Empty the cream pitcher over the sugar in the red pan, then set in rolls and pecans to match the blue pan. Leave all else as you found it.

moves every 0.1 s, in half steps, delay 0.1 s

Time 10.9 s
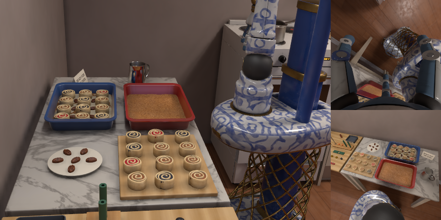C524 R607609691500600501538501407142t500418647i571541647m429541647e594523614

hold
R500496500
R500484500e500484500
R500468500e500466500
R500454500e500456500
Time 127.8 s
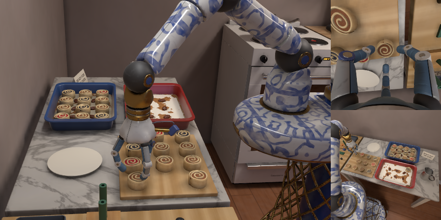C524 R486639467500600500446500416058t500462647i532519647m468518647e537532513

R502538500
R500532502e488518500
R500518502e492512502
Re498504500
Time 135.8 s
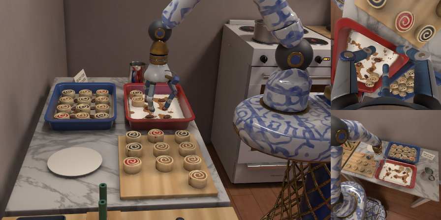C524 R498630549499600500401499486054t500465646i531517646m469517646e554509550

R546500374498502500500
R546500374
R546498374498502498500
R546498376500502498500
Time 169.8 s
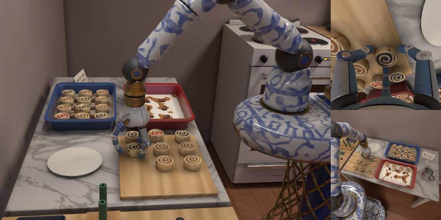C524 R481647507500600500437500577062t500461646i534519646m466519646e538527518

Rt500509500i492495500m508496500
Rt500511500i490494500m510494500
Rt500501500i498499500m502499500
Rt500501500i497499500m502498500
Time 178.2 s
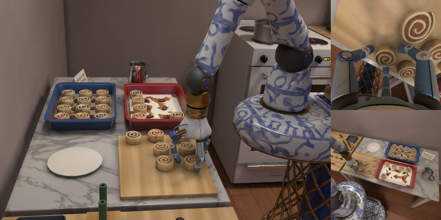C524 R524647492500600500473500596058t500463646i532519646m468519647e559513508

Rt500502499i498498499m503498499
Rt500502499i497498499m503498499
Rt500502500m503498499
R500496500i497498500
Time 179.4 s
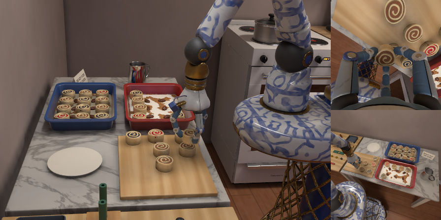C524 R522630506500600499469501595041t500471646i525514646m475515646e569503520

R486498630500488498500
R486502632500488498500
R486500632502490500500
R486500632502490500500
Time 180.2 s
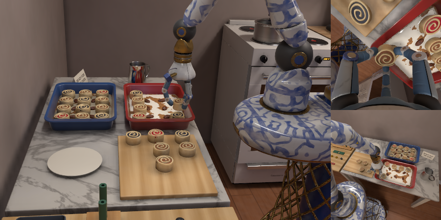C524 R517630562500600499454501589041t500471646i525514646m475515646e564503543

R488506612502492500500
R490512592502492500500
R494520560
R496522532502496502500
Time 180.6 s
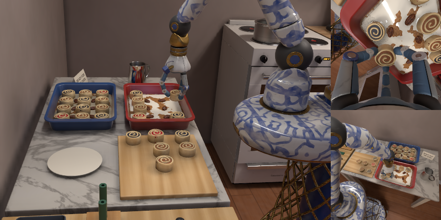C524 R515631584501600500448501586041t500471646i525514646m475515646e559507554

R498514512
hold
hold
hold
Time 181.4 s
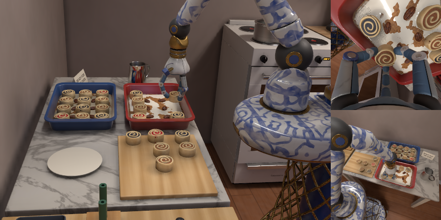C524 R514634587500600501447499585041t500471646i525514646m475515646e557509556

R498536498
R500546498498502500500
R500546498
R500540498
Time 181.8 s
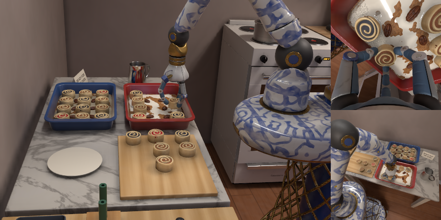C524 R514642586500600500448500586041t500471646i525514646m475515646e553512558

R500532498
R502518500
hold
R500498500
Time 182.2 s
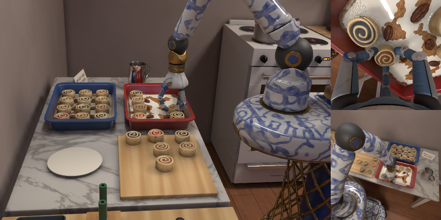C524 R514648586500600500448500585041t500471646i525514646m475515646e548516561

hold
hold
hold
hold
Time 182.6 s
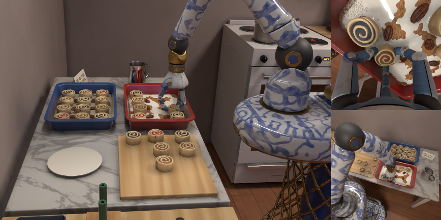C524 R514648586500600500448500585041t500471646i525514646m475515646e549516561

R500500500t500501500m502499500
Rt500499500i500501500m500499500
Rt500496500i503502500m497501500
Rt500494500i505503500m495503500
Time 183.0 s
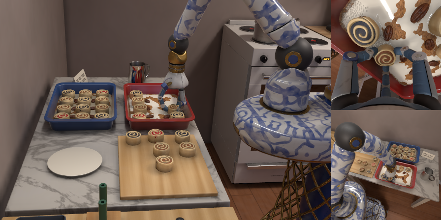C524 R514648586500600500448500585043t500470646i525515646m475515646e549516561

Rm495503500
hold
R500494500
R500466500
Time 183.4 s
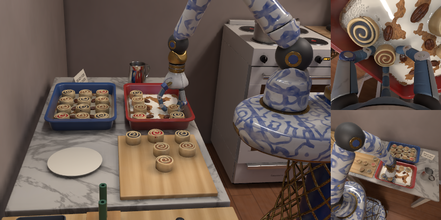C524 R514648586500600500448500585053t500465646i530517646m470518646e549516561

R500436494
R498420462500498500500
R492424426500496498500e552456448
R488450392500494498500
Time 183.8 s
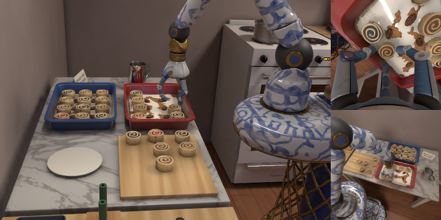C524 R514634581499600500447500585054t500465646i530517646m469518646e555509555

R486478374500494500500
R488496364500494500500
R488500364500494498500
R488500364498494498500
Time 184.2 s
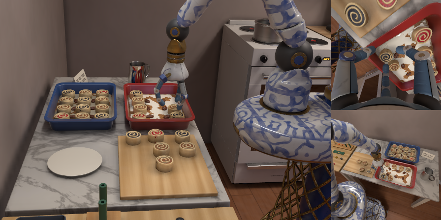C524 R511630554500600501444499583054t500465646i530517646m469518646e561504543

R486500364498494500500
R486500366
R486500366498494500500
R486500364498494500500
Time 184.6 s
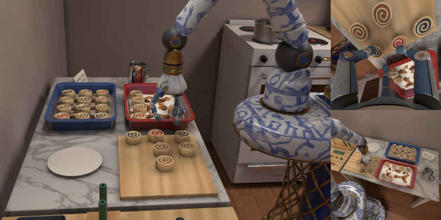C524 R508630525500600500441500581054t500465646i530517646m469518646e561505531

R486502366500494500500
R488504374500494500500
R490510390
R492520422498496502500
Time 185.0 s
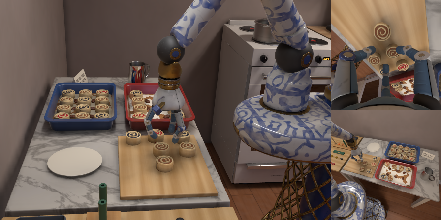C524 R505630497501600501437500578054t500465646i530517646m469518646e559509518

R496528454
R498520482
hold
hold
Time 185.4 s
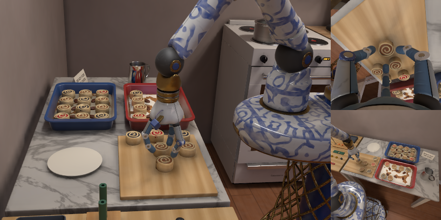C524 R504635488500600501436500577054t500465646i530517646m469518646e556514512

hold
hold
R500500500
R500508502t500496500i504502500m497502500
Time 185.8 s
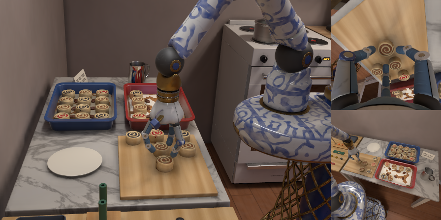C524 R504635489500600500436500577054t500465646i530517646m469518646e556514512

R498526504
R498538506498500500500
R498544504
R500540502
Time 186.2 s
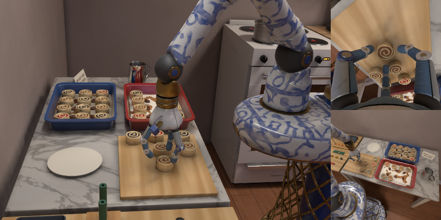C524 R503641489500600500436500577061t500461646i534519646m467520646e553516511

R500536500
R500524500500500500500
hold
R500502500
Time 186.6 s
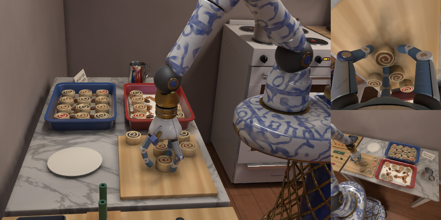C524 R503647490500600500436500577062t500461646i534519646m466520646e549520509

hold
hold
hold
Rt500503500i497499500m502498500
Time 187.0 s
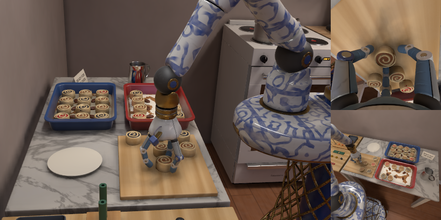C524 R503647489500600500436500577062t500461646i534519646m466520646e549520509

Rt500509500i493496500m507496500
Rt500512500i490494500m510494500
Rt500501500i498498500m502499500
Rt500501500i497498500m503498500
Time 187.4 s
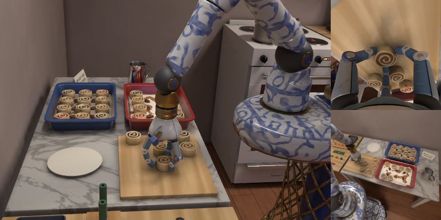C524 R503647489500600500436500577045t500470647i527515647m473516647e549520509

Rt500502499i497499499m503498499
R500498500
R500490500
R500476500i499499500
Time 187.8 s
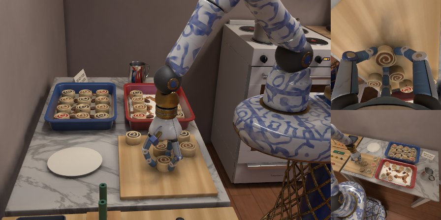C524 R503647489500600500436500577043t500470646i525515646m474515646e549520509

R500450502
R502430512502500500500
R504428552
R506440594500498500500
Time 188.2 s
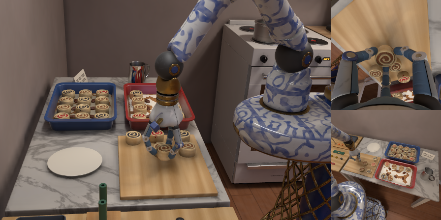C524 R504636491500600500436500577043t500470646i525514646m474515646e554515512

R508464624500496500500
R510486634500494498500
R510498636500494498500
R510500638
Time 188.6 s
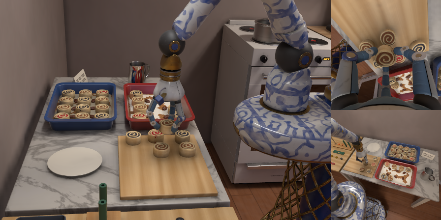C524 R506629518500600499434500575043t500470646i525514646m474515646e560507525

R510500638502496500500
R510500636502494500500
R510500636
R510500638502496500500
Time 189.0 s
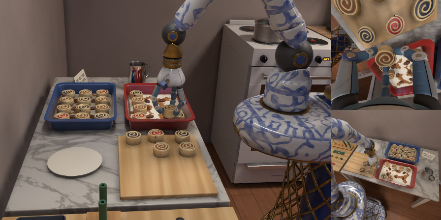C524 R508630547500600499431500572043t500470646i525514646m474515646e560505538

R508500638502494500500
R508498636502494498500
R510498636500496498500
R510500634500496500500
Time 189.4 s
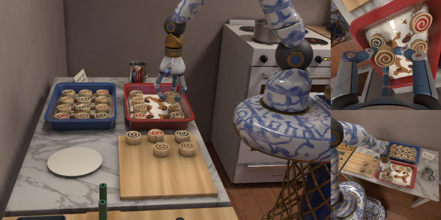C524 R510629576500600500428500570043t500470646i525514646m474515646e559506551

R508506624502496502500
R508510604502496500500
R504520570
R502524540
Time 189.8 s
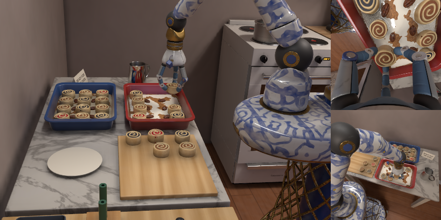C524 R512631601500600499427501568043t500470646i525514646m474515646e557510563

R500516516
hold
R500500500
hold
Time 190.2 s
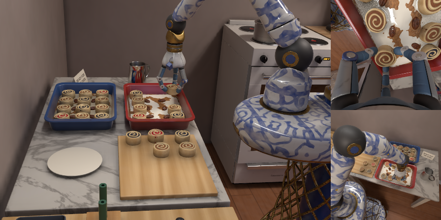C524 R512634604500600500427500568043t500470646i525514646m474515646e555513567

hold
hold
R498518500500498502500
R496540502
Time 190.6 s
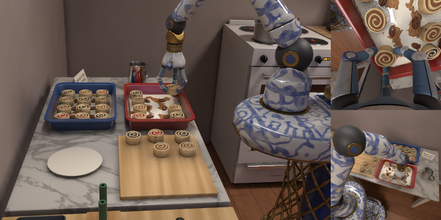C524 R512634604500600500426500568043t500470646i525514646m474515646e555513567

R498548502
R498546500
R500540498502500500500e484522518
R500532500e488518516
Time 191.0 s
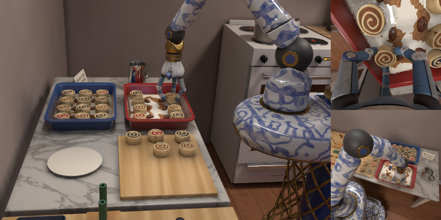C524 R512644605500600500426500567043t500470646i525514646m474515646e551518570

R502518500e494510508
Re498504502
hold
Rt500501500
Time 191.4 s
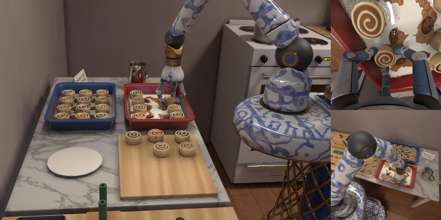C524 R512648605500600501426499567043t500470646i525514646m474515646e549520572

R500500500
hold
Rm501499500
Rt500498500i502501500m499501500
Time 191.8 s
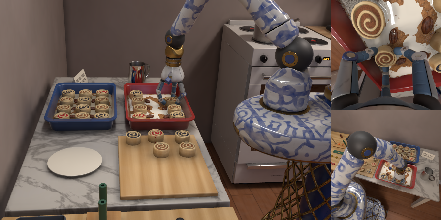C524 R512648605500600501426499567043t500470646i525514646m474515646e549520572

Rt500495500i504503500m496502500
Ri505503500m496502500
Rt500497500m497502500
hold
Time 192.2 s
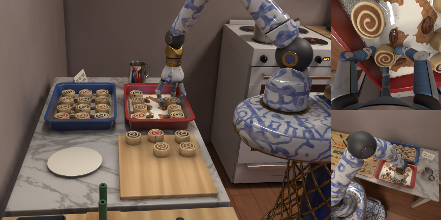C524 R512648605500600501426499567052t500466646i529517646m471517646e549520572

R500480500m499500500
R500450500
R496428482500492500500
R492420454500478500500
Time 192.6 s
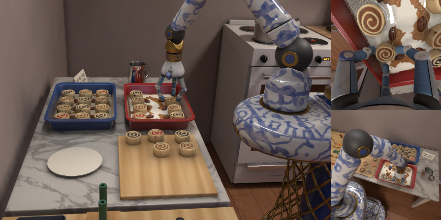C524 R512641604500600501426499567054t500465646i530518646m469517646e551517570

R484434420500464500500
R480464392498454498500
R476488378498450498500
R476496374498446498500
